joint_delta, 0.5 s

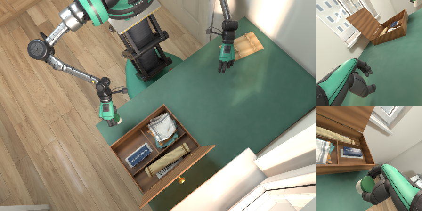R joints -18 80 -2 120 31 -67 84, 409 -424 916, 1 -1 -100, 77 -63 1, 39, tips 15 18 124, 24 73 125, 6 71 125, -10 43 56, -22 41 51. L joints 28 52 -37 97 76 -39 -27, 526 196 904, 19 -17 -97, -69 68 -25, 30, tips 15 -24 125, 24 -69 125, 6 -69 125, -10 -40 66, -21 -39 60. Torso joints 336. Base. Camera 960 -348 2203, -34 11 -93, 58 81 -12

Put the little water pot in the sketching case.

R711424400443526432389485t502521495i498488497m500490497r500500500l501500500 L500500500500500500500499t500500500i500500500m500500500r500500500l501500499
